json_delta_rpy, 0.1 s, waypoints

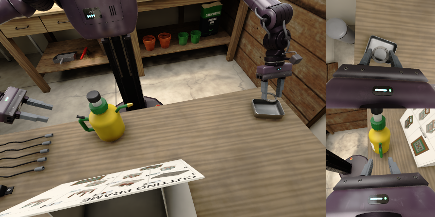R 453 -232 944, 3 79 -62, 100 -4 0, 45. L 492 607 861, 50 -2 -87, -4 -100 0, 50. Base. Camera 891 125 1375, -64 7 -76, 18 98 -6

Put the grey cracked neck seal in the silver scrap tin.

{"right": {"position": {"x": 0.0, "y": -0.8, "z": -0.9}, "rotation": {"roll": 0.1, "pitch": -0.1, "yaw": 0.5}}, "left": {"position": {"x": 17.5, "y": -2.8, "z": -19.3}, "grip": 0.37}, "base": {"forward": -0.1, "left": 0.0, "turn_left": 0.0}}
